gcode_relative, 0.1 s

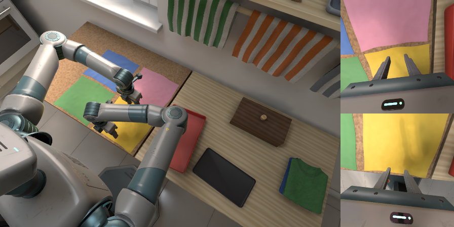R 302 170 814, 0 0 -100, 11 -99 0, 49. L 499 191 815, 0 0 -100, 11 -99 0, 50. Base. Camera 235 -297 1779, 33 28 -90, 63 -78 -1

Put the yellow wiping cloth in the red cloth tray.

T1 G91 G1 X0.6 Y1.2 Z-7.0
T2 G91 G1 X1.0 Y0.9 Z-7.2 A0.3 B-0.2 C0.5 S50.0
